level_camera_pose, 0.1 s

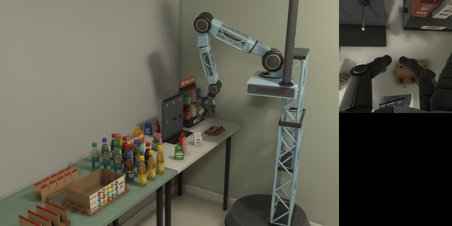R 237 961 2825, -30 90 33, 59 -10 80, 17, tips 0 -21 176, 30 125 157, 0 19 178, -30 125 157. Base. Camera 1901, 0 31 95, 100 0 0
R559740956470590533559490580017t500500500i500500500m500500500r500500500 B500500500

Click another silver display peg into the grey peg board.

R564742960483596524556490582017i500499500r500499500
